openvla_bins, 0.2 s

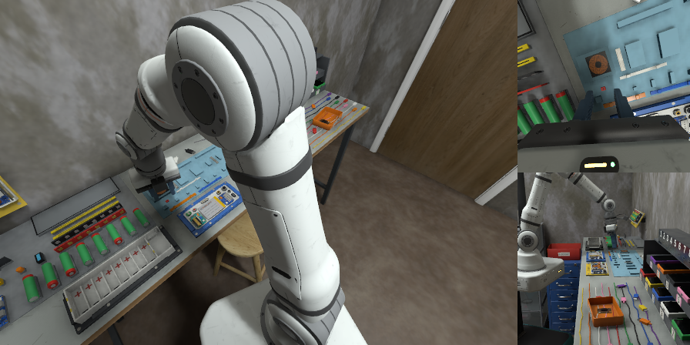R -279 62 645, -11 59 80, 85 -36 38, 36. Camera 557, 0 -68 -73

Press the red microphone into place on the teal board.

124 130 134 134 110 108 82
